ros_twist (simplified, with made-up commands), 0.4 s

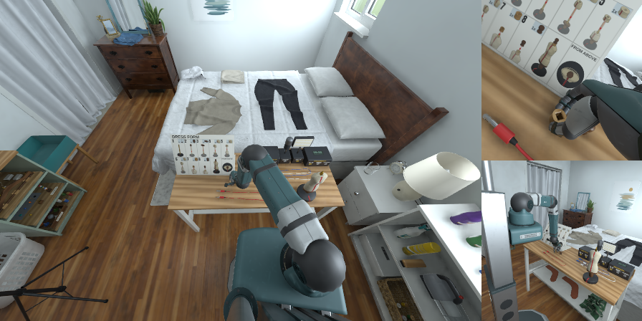R 532 311 20, -5 26 -96, 98 19 0, 25, tips 15 26 124, 21 65 125, 4 66 125. Base. Head 7 55. Camera 12 182 1019, 58 7 -81, 12 -99 0

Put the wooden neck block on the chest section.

twist: {linear: {x: -0.004, y: -0.015, z: 0.100}, angular: {x: -0.28, y: -0.09, z: 0.35}}
gripper: {position: 0.010}
thumb: {thumb_x: 0.000, thumb_y: 0.000, thumb_z: 0.000}
index: {index_x: 0.000, index_y: 0.000, index_z: 0.000}
middle: {middle_x: 0.000, middle_y: 0.000, middle_z: 0.000}
cmd_vel: {linear: {x: 0.000, y: 0.000}, angular: {z: 0.000}}
head: {pan: 0.00, tilt: 0.00}
